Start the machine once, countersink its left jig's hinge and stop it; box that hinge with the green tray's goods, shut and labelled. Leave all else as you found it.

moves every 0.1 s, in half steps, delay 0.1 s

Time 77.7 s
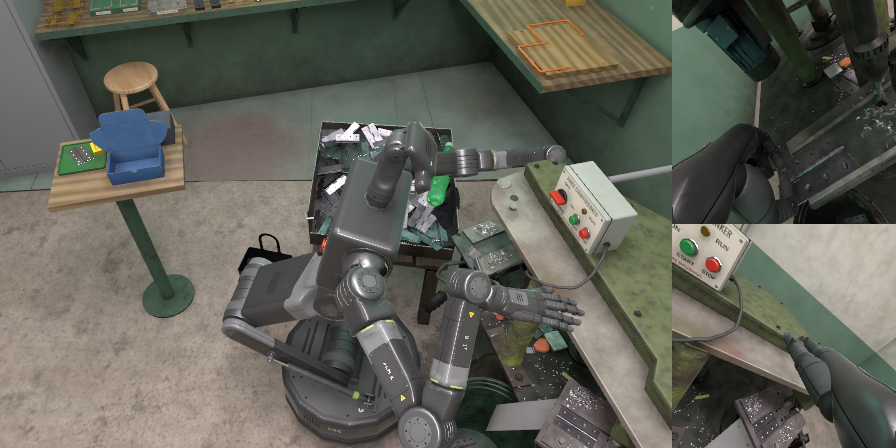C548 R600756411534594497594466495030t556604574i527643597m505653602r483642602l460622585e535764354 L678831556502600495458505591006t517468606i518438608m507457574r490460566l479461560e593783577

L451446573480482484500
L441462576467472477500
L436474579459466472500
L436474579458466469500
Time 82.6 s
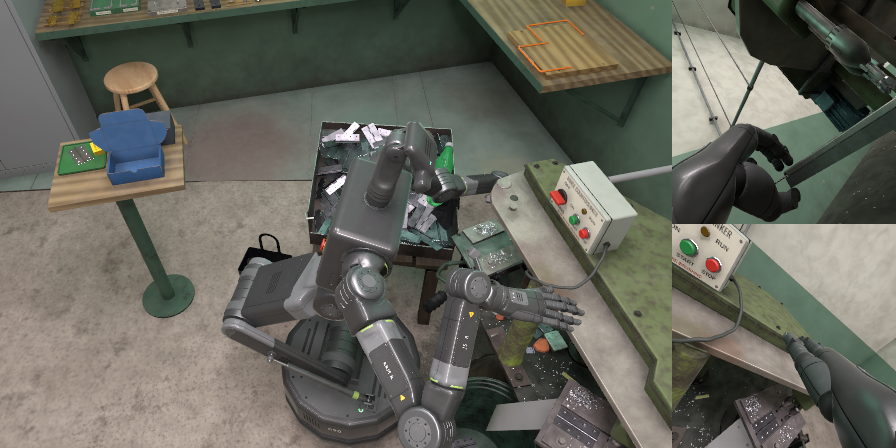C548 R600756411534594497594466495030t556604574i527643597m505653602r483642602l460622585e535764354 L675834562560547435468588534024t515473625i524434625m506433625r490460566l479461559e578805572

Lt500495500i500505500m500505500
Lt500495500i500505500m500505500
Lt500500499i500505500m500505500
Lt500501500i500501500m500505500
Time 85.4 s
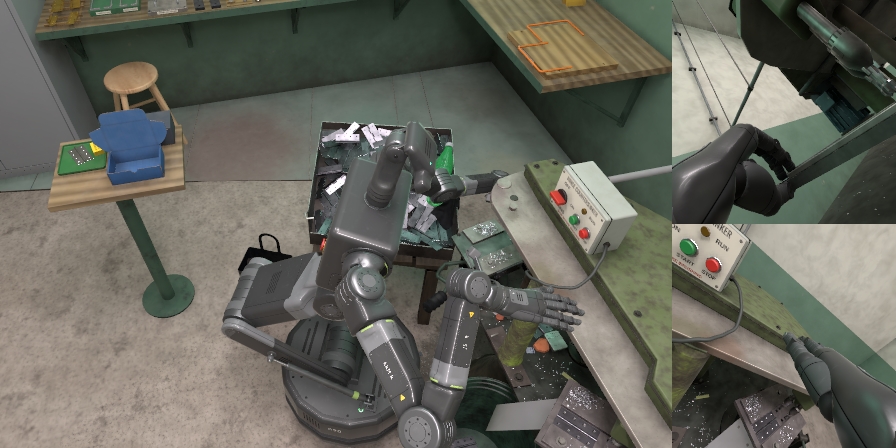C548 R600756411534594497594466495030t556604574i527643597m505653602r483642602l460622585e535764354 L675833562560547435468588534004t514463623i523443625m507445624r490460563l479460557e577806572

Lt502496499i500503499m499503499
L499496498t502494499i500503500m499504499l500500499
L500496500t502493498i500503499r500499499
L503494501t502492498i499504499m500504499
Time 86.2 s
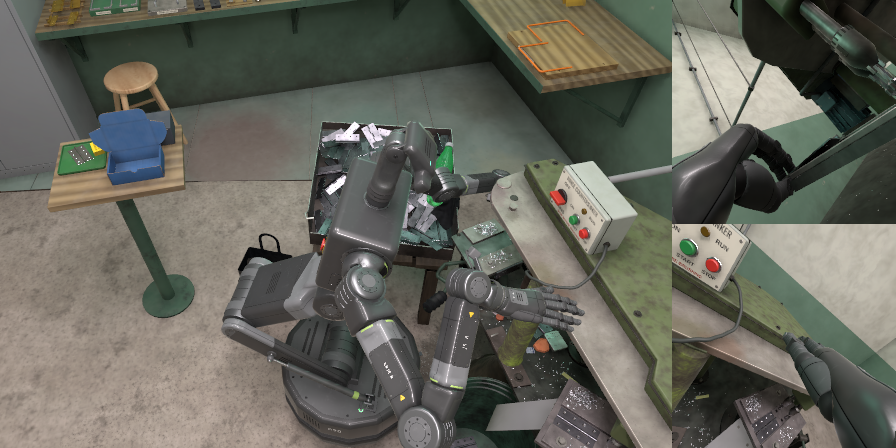C548 R600756411534594497594466495030t556604574i527643597m505653602r483642602l460622585e535764354 L676833562560547435468588534000t515461623i523447625m507448624r490459560l479460554e579804572

Lt501488496i498507498m499507497r499499498
Lt501487495i498508497m499507496
Lt501485495i498509497m499508496r500499498l500500499
Lt502484494i498509496m499509496
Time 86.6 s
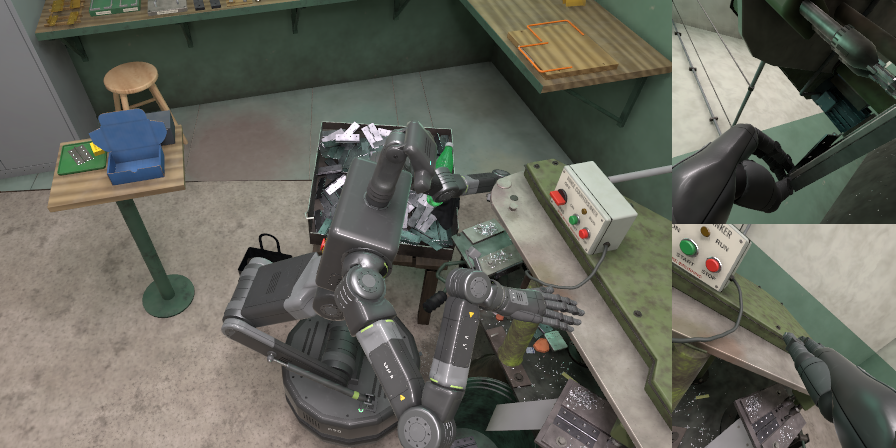C548 R600756411534594498594466495030t556604574i527643597m505653602r483642602l460622585e535764354 L676833562560547435468588534000t515460623i523447625m507448624r490458558l478459553e579804572

hold
Lt502482493i498510496m499510495l500499499
Lr500500499
L497496499
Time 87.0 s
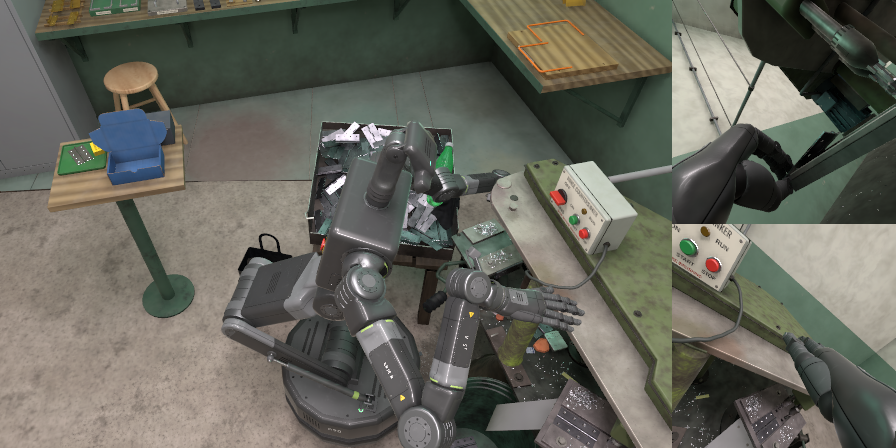C548 R600756411534594498594466495030t556604574i527643597m505653602r483642602l460622585e535764354 L676833562560547435468588534000t515460623i523447625m508449625r490458557l478458552e579804572

L497490499t502479491i498512495m497511494r500499499
L499484498t502478490
L499474498t501481491i498511495m498510494
L499462498t502483493i498509496
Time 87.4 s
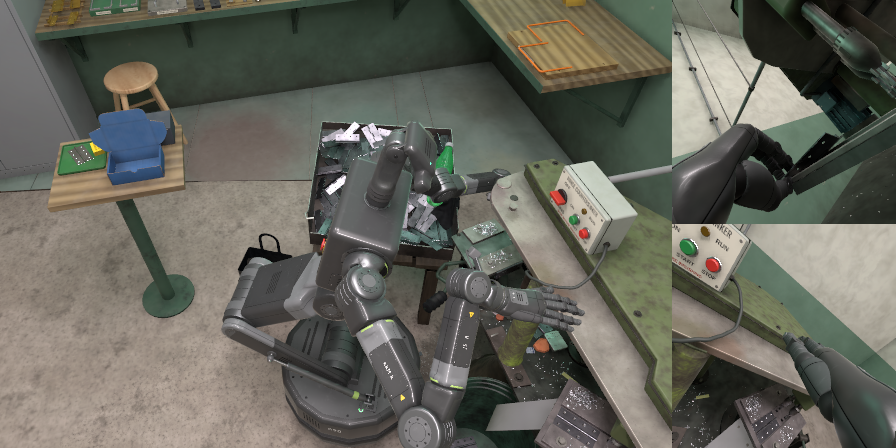C548 R600756411534594497594466495030t556604574i527643597m505653602r483642602l460622585e535764354 L676831562560547435468588534000t514460623i524448625m504448625r490457556l478458552e577806573

L498444501l500500499
L498438501t503482493
L497456499t503479491i497509496m501512493e483502514
L497480499t504476489i497511495m501513492
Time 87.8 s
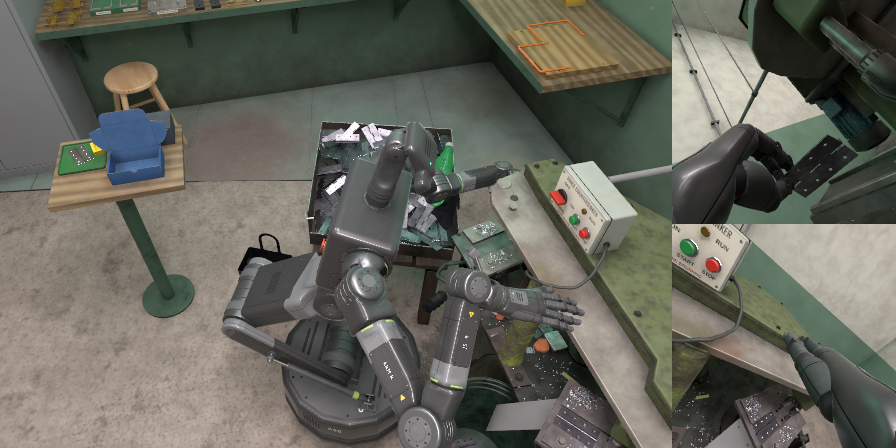C548 R600756411534594498594466495030t556604574i527643597m505653602r483642602l460622585e535764354 L676822562560547435468588535000t513460623i523448625m503449625r490457556l478458551e573808575

Lt504474487i497512494m502514491l501500500
hold
Lt504475488m499514492
R494504494500498500500 L484492513501494502500
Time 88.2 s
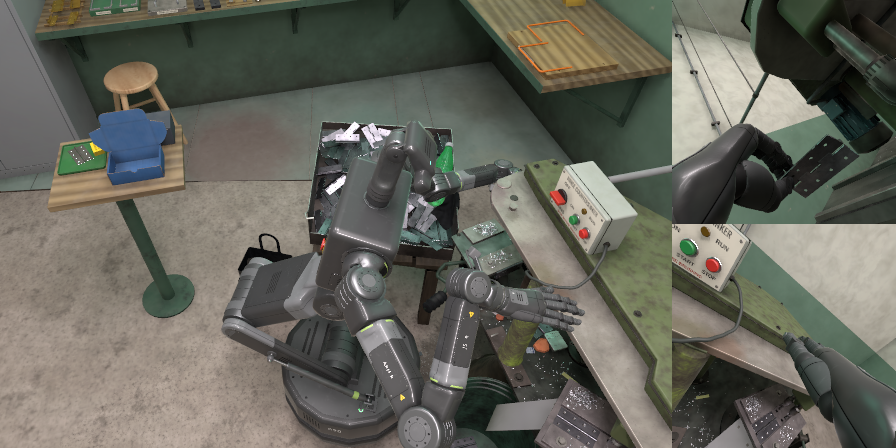C548 R600756411534594497594466495030t556604574i527643597m505653602r483642602l460622585e535764354 L676821562560547435468588534000t514459623i523449624m506448625r490457556l478458551e573807575

R488512486 L465486535505486504500
R485518481499496503500 L449482553507478508500
R484520479499494503500 L447476557507476508500
R486520478501494502500 L449476556506476506500
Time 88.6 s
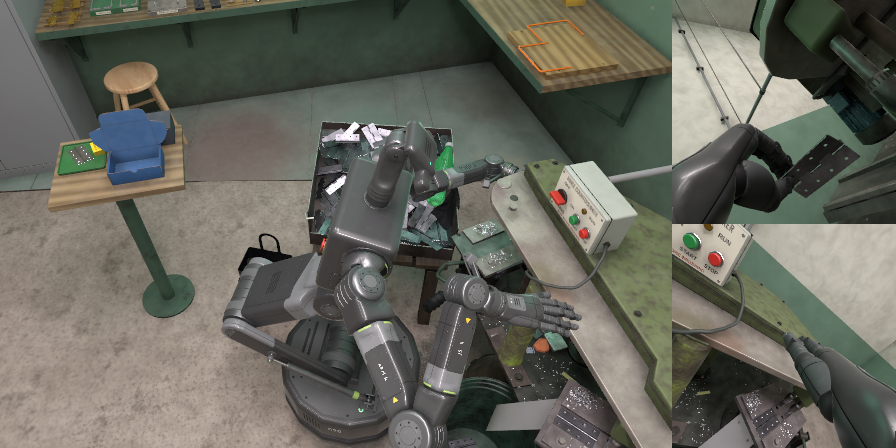C548 R598759408533594498594467497030t556604574i527643597m505653602r483642602l460622585e528765351 L669819571565552445460585533000t514459623i523449624m506448625r490457556l478458551e559812581

R486522478501494502500 L450476555506476506500
R487522480501494502500 L455472547504476507500
R485522481500494504500 L461462542505474509500
R484520479500494504500 L470446533503470510500
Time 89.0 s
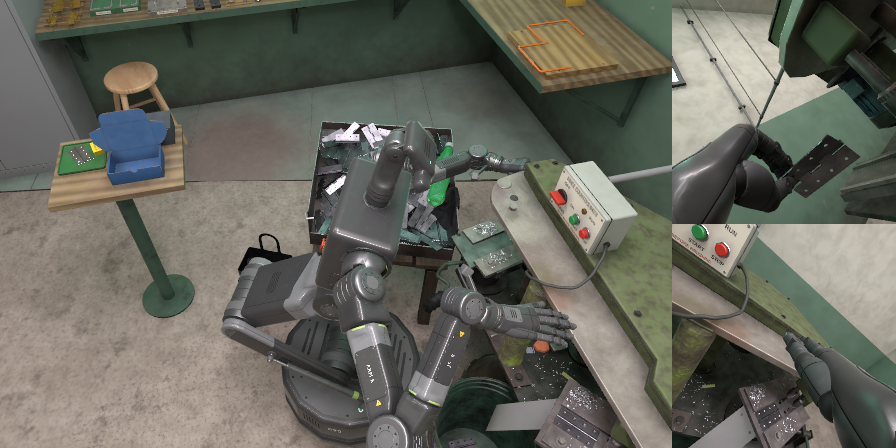C548 R595764405531595500595469501030t556604574i527643597m505653602r483642602l460622585e517766349 L661814581570557458451582529000t514459623i523449624m506448625r490457556l478458551e544813586

R486520478 L479430523503464510500e430466552
R488518482501496502500 L488430511502466508500m498515491e442450560
R490514485501496502500 L494438506501472506500e456436565
R491510489 L497452506500476504500
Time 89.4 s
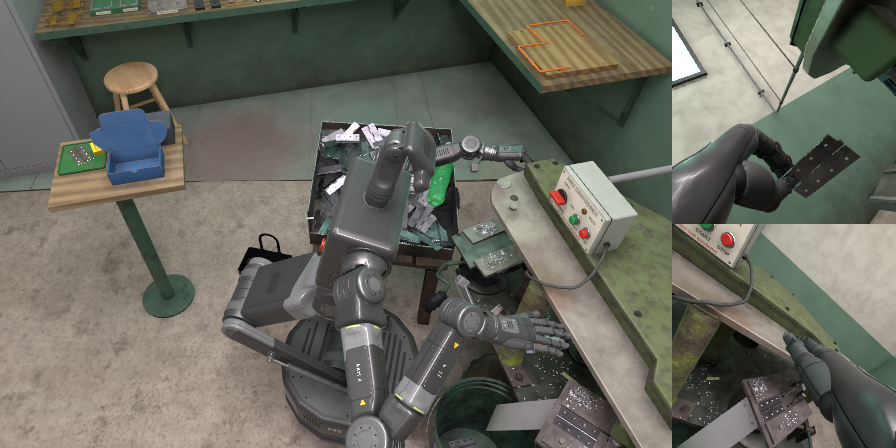C548 R593768401529596501596471504030t556604574i527643597m505653602r483642602l460622585e507763347 L658802586574562475441578519000t514460623i523449624m508448625r490457556l478458551e533804597

R494510489498496501500 L497454506500476504500
R493508492 L495452491501486502500e484412559
R492506490 L497456486500490500500e502510492
R495508491501498502500 L499468498499486503500e511592441
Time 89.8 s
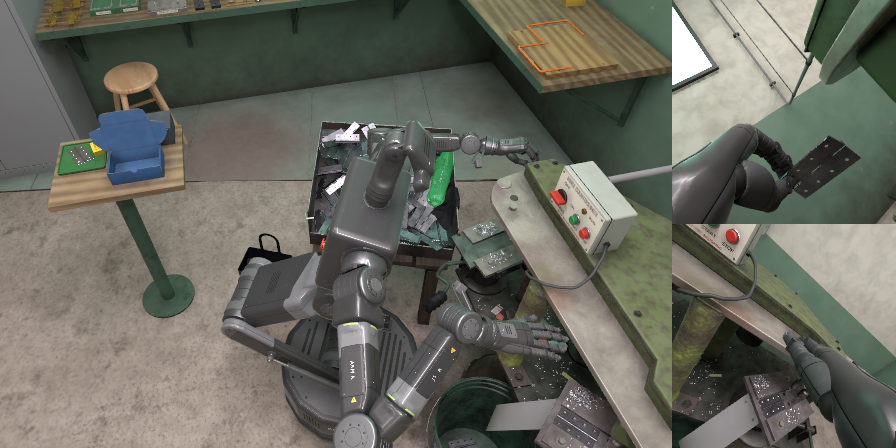C548 R591770400529596501596471506030t556604574i527643597m505653602r483642602l460622585e501760347 L657794585575564483438577513000t514460623i523449624m508448625r490457556l478458551e530791607

R495506491 L501468506497482504500i498511495e522586440
R496506493 L500468504500484504500
R493506492500498500500 L499466503500484504500
R491510489501496502500 L499450503501478506500
